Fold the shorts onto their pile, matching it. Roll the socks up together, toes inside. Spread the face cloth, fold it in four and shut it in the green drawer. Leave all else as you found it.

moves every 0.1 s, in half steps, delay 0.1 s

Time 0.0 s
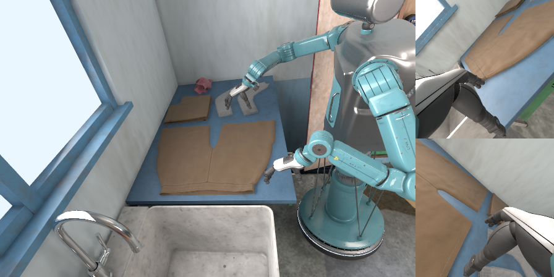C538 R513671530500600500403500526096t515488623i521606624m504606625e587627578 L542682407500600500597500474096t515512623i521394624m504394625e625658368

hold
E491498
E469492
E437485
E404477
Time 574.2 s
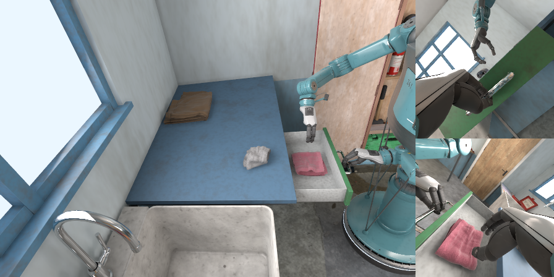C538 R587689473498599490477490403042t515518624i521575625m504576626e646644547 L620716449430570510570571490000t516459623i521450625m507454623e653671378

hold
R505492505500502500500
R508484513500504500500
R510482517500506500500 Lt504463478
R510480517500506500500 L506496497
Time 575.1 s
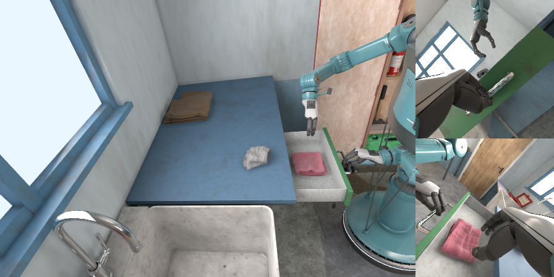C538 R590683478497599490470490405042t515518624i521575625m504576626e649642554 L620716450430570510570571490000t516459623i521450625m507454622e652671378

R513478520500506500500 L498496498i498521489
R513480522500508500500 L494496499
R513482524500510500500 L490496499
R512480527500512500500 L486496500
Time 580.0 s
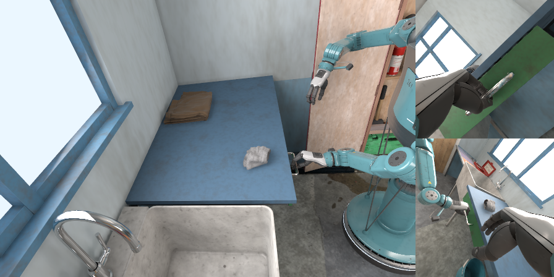C538 R604663508492599493421489440042t515518624i521575625m504576626e676629579 L566717456430570510570571491000t516459623i521451625m506455622e633661390

L494496503
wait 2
L498494500t503472486i498517491m499504497
L502494500t501490496i499506497m499501499
Lt500501500i500499500m500499500
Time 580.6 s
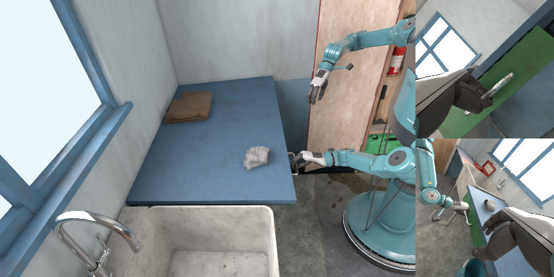C538 R604663508492599493421489440042t515518624i521575625m504576626e676629579 L566717456430570510570571491000t516459623i521451625m506456622e633661390

Lt500501500m500498500
Lt500501500i500498500m501498500
Lt500500499i500497500m501497500
Lt500503499i500491500m501490501
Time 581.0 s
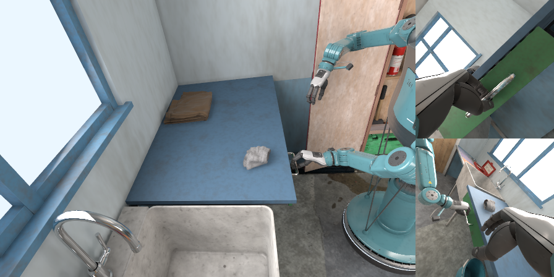C538 R604663508492599493421489440042t515518624i521575625m504576626e676629579 L566716457429570510570571491000t516464624i521450625m506454622e633661390

L502502500t500510500i500485501m500482503
Lt499518500i500481501m499483502
Lt499515500i500485501m499485502
Lt500507500m498489501
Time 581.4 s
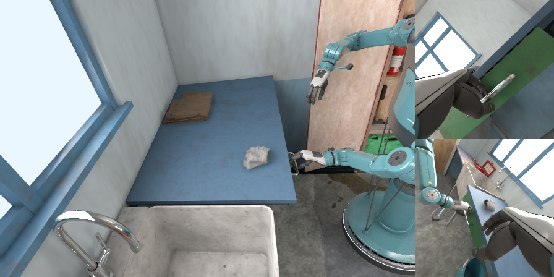C538 R604663508492599493421489440042t515518624i521575625m504576626e676629579 L566716457430570510570571491020t516473624i521436625m507439624e633661390

Lm498493501
Lt500498501m499496501
Lm499497501
Lm499497501
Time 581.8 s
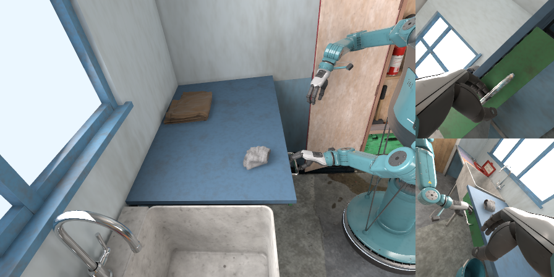C538 R604663508492599493421489440042t515518624i521575625m504576626e676629579 L566716457430570510570571490036t515479624i521428626m505429625e633661390

hold
Lm499497500
Lm499497500
Lt500501500i500499500m499495500
L502498500t500507500i500493500m499489501
L508494499m499487501
L510492499m500488500
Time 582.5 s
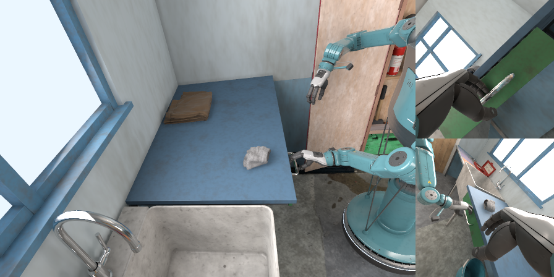C538 R604663508492599493421489440042t515518624i521575625m504576626e676629579 L567716457430570510570571490042t515482625i521424626m503425625e633661390

L512490498m500491500
L514488498
L514486498m501502500
L516486498m501506500e494494489
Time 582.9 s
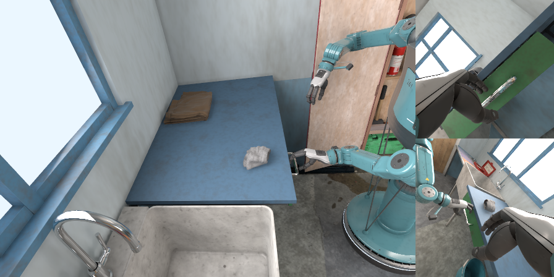C538 R604663508492599493421489440042t515518624i521575625m504576626e676629579 L569713456430570510570571490053t515485625i521421626m503414625e633661387

L518484498
L518480498m500504500
L518478498
L518476498
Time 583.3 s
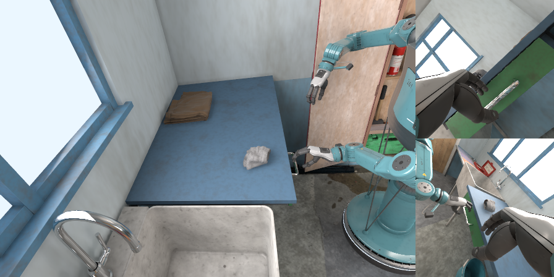C538 R604663508492599493421489440042t515518624i521575625m504576626e676629579 L573709455430571510570571490050t515486625i521421626m504420625e633660384

L518476498500500498500
L519472493499502496500
L521468491499502496500
L522464487499502496500
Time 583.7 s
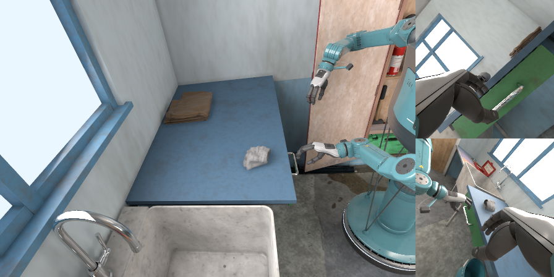C538 R604663508492599493421489440042t515518624i521575625m504576626e676629579 L577704454431572510571569490050t515486625i521421626m504421625e633659380

L522462483499504496500e491484467
L521460479499504496500e489480463
L519458477499502494500
L519456477499502494500
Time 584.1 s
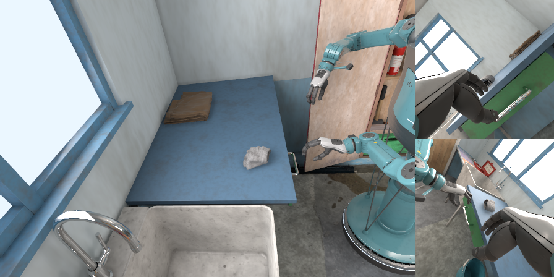C538 R604664508492599493421489440042t515518624i521575625m504576626e676629579 L582695451434574511573567488050t515486625i521421626m504421625e631656372

R500500500 L517454478499504494500
L515454478497504494500
L511456478497504492500
L509458479497506490500e489468467
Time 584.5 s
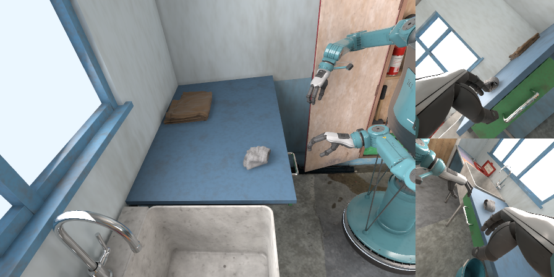C538 R604664508492599493421489440042t515518624i521575625m504576626e676629579 L586685446438577512576563485050t515486625i521421626m504421625e631652364

L507456481499508490500e489462465
L507456481499508490500e491464467
L507458481497508490500
L506460481497506490500
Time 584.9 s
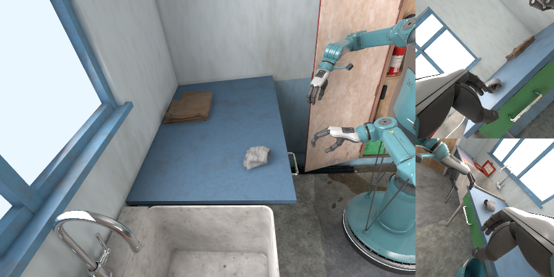C538 R604664508492599493421489440042t515518624i521575625m504576626e676629579 L588676441445582514579557480050t515486625i521421626m504421625e629645357

L504460481499506490500
L504460481499506490500
L504466483497506492500
L501480492
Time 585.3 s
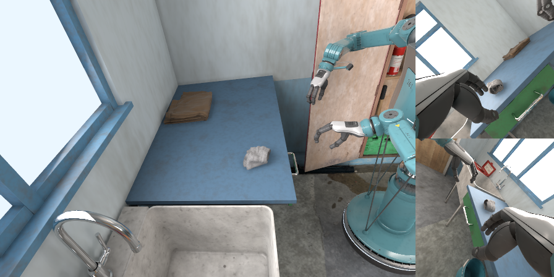C538 R604664508492599493421489440042t515518624i521575625m504576626e676629579 L589668437451586515582551475050t515486625i521421626m504421625e628638351

hold
L500500500
hold
hold
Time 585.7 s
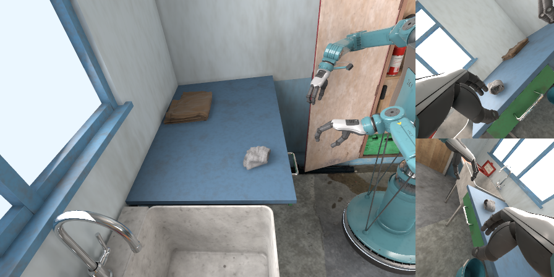C538 R604664508492599493421489440042t515518624i521575625m504576626e676629579 L589666437452586515582550474050t515486625i521421626m504421625e628636349

hold
hold
hold
hold
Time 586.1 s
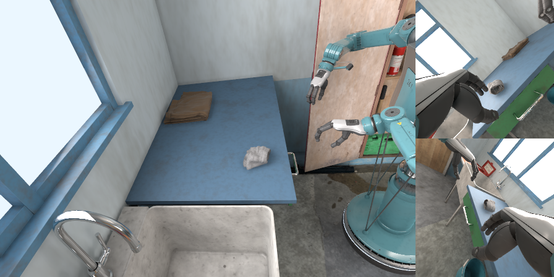C538 R604664508492599493421489440042t515518624i521575625m504576626e676629579 L589666437452586515582550474050t515486625i521421626m504421625e628636349

hold
hold
hold
hold
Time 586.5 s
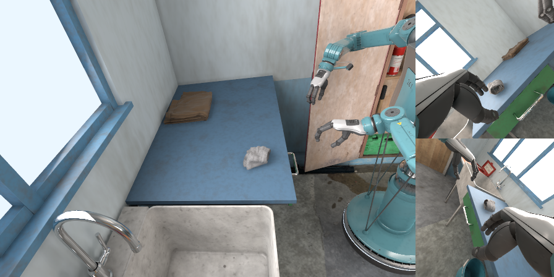C538 R604664508492599493421489440042t515518624i521575625m504576626e676629579 L589666437452586515582550474050t515486625i521421626m504421625e628636349

done
